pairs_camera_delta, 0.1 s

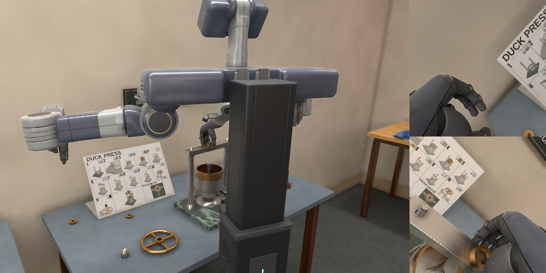R 18 42 1402, 4 94 35, -66 -24 71, 34, tips 16 22 125, 21 70 126, 4 70 126, -13 70 122, -28 65 109. L -564 91 1237, -2 96 28, 40 26 -88, 23, tips 15 -28 124, 24 -66 125, 7 -66 125, -10 -40 66, -22 -39 59. Base. Camera 740, 2 -96 -28

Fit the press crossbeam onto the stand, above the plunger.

R: position x=+0 y=-2 z=-2 rotation rx=+0.0 ry=+0.1 rz=-0.1 grip=+5 thumb thumb_x=+0 thumb_y=-3 thumb_z=+0 index index_x=+0 index_y=+3 index_z=+0 middle middle_x=+0 middle_y=+3 middle_z=+0 ring ring_x=+0 ring_y=+4 ring_z=+0 little little_x=+0 little_y=+5 little_z=+0 | L: position x=+0 y=+0 z=+0 grip=-1 thumb thumb_x=+0 thumb_y=+0 thumb_z=+0 index index_x=+1 index_y=+0 index_z=+0 middle middle_x=+0 middle_y=+0 middle_z=+0 ring ring_x=+0 ring_y=+0 ring_z=-1 little little_x=+0 little_y=+0 little_z=+0 | base forward=+0 left=+0 turn_left=+0.0
